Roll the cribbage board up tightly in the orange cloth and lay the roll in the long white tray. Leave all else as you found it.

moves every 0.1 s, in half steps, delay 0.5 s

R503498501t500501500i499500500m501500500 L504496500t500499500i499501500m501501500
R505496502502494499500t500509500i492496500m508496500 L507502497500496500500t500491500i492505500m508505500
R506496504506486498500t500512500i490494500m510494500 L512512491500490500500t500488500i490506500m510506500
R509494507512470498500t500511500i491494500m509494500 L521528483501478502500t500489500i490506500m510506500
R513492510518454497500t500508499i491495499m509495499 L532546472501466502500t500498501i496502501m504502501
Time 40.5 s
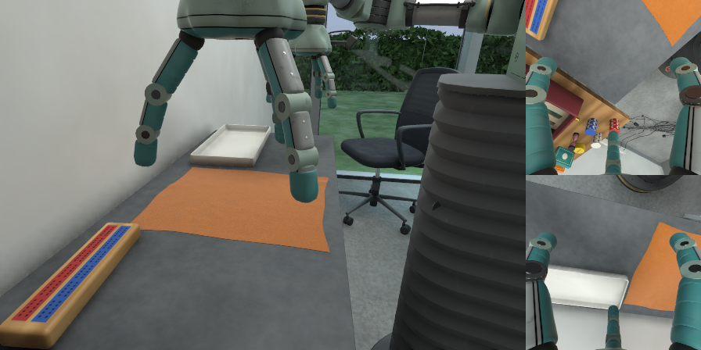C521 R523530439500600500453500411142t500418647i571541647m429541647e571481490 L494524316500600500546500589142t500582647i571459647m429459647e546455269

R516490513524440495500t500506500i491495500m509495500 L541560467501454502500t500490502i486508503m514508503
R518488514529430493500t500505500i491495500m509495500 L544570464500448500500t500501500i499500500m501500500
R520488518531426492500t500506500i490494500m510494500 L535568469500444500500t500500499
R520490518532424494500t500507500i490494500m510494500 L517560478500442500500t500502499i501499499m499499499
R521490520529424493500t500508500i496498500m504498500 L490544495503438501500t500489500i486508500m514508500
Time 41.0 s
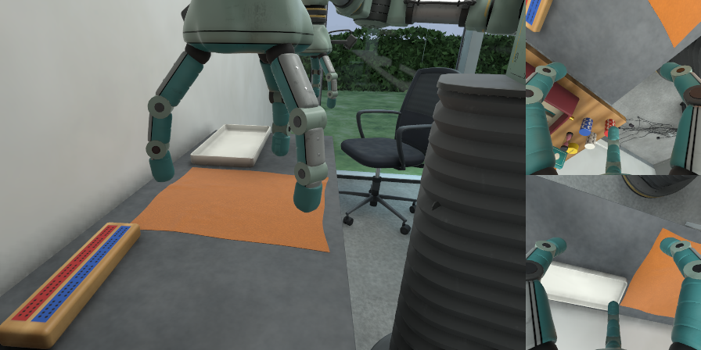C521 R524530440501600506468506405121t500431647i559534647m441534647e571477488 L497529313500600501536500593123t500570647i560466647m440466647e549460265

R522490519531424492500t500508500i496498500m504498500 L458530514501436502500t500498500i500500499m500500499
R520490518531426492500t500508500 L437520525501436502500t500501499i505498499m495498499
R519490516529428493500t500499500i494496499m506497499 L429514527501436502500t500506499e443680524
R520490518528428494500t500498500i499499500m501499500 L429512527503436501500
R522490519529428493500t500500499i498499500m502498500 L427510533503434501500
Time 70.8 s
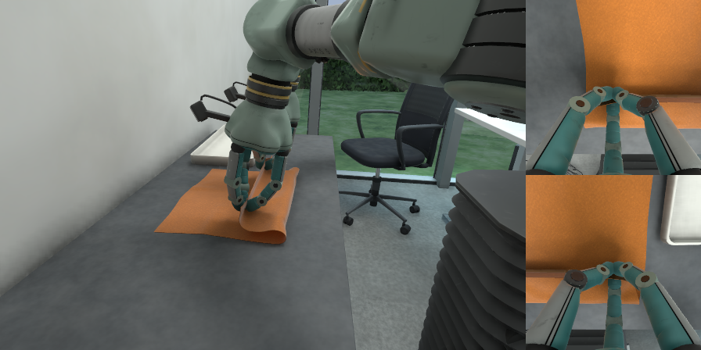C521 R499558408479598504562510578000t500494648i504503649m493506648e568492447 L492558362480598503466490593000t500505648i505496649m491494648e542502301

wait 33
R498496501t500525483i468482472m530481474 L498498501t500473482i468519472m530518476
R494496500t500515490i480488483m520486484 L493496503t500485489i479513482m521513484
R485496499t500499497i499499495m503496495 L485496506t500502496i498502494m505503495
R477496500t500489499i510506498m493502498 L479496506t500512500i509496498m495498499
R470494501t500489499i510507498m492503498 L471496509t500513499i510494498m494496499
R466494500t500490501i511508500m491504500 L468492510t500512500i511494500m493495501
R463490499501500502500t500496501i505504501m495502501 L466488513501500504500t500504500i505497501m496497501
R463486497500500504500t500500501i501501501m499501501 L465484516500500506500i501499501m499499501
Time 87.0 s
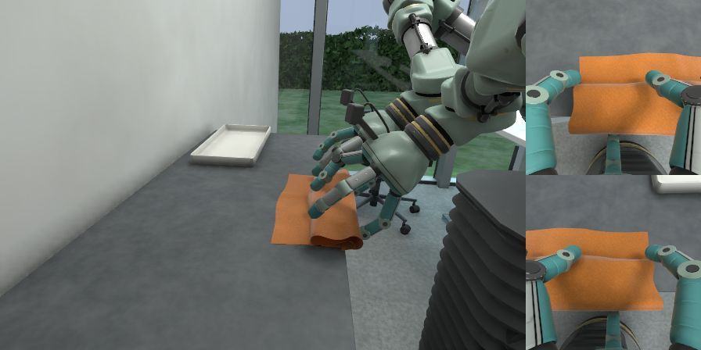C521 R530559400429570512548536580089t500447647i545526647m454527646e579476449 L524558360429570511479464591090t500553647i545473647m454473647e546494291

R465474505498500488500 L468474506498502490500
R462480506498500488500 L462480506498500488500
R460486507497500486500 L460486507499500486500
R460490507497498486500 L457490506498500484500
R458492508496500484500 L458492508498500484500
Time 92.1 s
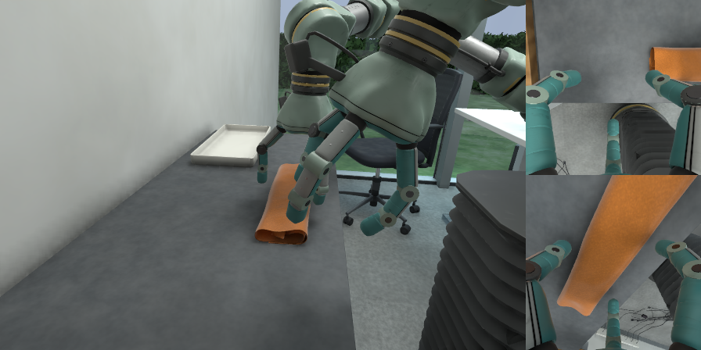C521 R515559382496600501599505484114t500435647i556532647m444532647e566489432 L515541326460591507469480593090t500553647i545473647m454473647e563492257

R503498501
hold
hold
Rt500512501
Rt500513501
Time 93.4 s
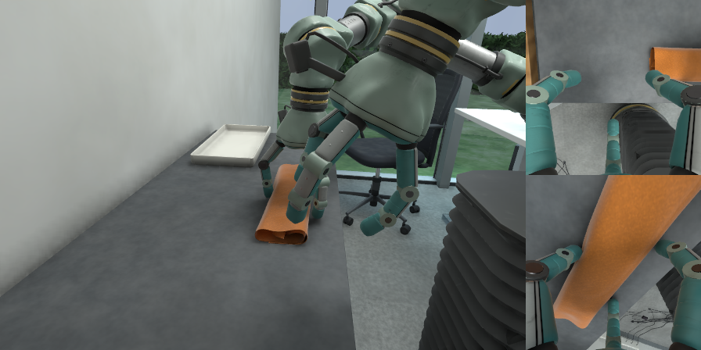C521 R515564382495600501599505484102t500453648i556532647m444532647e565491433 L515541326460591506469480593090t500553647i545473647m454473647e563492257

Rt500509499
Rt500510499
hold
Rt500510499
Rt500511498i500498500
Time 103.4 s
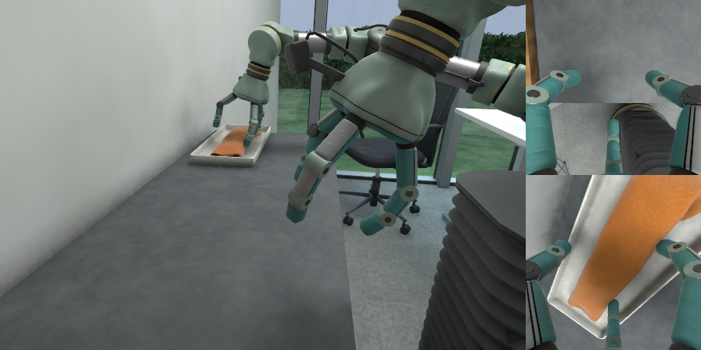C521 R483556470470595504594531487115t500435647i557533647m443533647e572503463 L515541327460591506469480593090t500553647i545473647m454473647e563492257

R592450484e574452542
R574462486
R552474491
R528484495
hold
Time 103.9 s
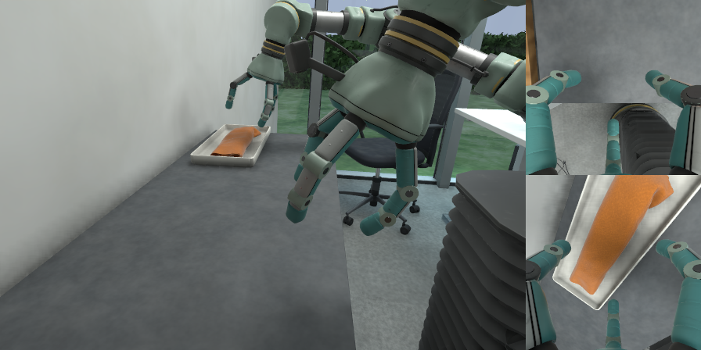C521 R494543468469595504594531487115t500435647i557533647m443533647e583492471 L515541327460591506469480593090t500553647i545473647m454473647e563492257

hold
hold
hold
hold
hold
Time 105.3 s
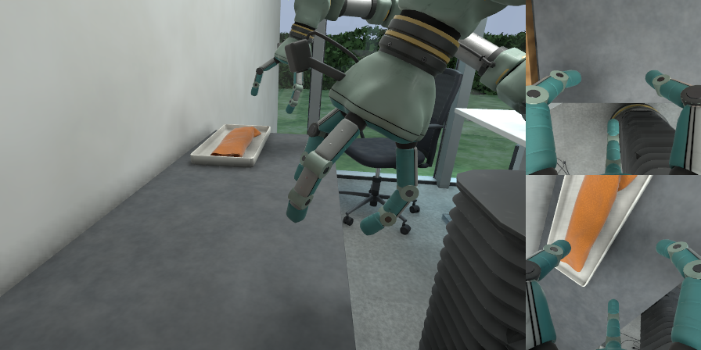C521 R509535465470595504594530487115t500435647i557533647m443533647e596485478 L515541327460591506469480593090t500553647i545473647m454473647e563492257

hold
hold
hold
hold
hold
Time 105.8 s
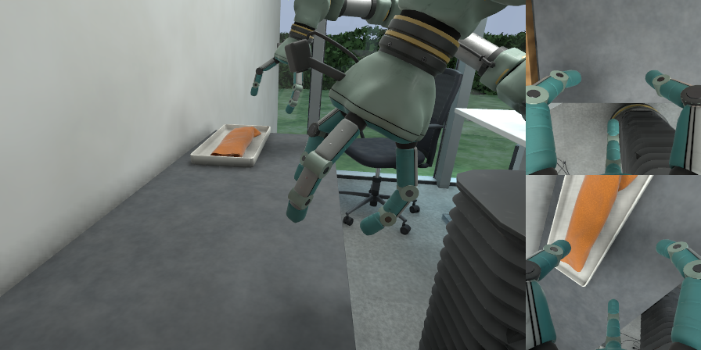C521 R509535465470595504594531487115t500435647i557533647m443533647e596485478 L515541327460591506469480593090t500553647i545473647m454473647e563492257

hold
hold
hold
hold
hold
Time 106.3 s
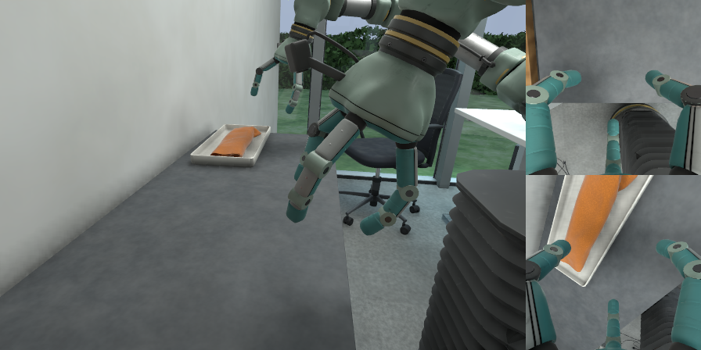C521 R509535465470595504594531487115t500435647i557533647m443533647e596485478 L515541327460591506469480593090t500553647i545473647m454473647e563492257

done
